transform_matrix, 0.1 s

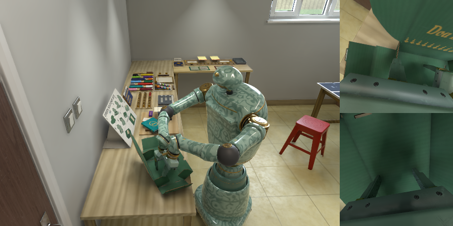R 500 -7 15, 0 -1 -100, 100 1 0, 85. L 552 127 93, 35 -1 -94, -4 -100 0, 0. Base. Camera 862 958 990, -33 -80 -50, -92 38 0
right matrix: -0.006 1.000 0.000 0.500 1.000 0.006 -0.007 -0.007 -0.007 0.000 -1.000 0.015; gripper: 0.085
left matrix: 0.937 -0.035 0.347 0.552 -0.033 -0.999 -0.013 0.127 0.348 0.000 -0.938 0.093; gripper: 0.000
base: 0.000 0.000 0.000

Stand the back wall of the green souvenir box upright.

right matrix: 0.005 1.000 0.000 0.501 1.000 -0.005 -0.017 -0.009 -0.017 0.000 -1.000 0.004
left matrix: 0.939 -0.035 0.343 0.554 -0.035 -0.999 -0.006 0.129 0.343 -0.006 -0.939 0.074
